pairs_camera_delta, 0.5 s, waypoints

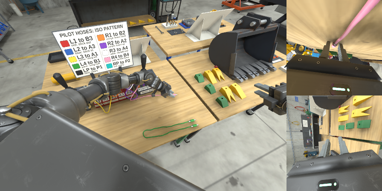R 521 -29 505, 4 -45 89, 42 82 40, 27. L 224 -9 852, 74 37 56, -6 -80 60, 26. Base. Head 25 53. Camera 692, 0 -60 -80

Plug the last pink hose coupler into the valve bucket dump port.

R: position x=+0 y=+0 z=+0 | L: position x=+0 y=+0 z=+0 rotation rx=+0.0 ry=+0.0 rz=+0.0 grip=-26 | head pan=-0.1 tilt=+0.0
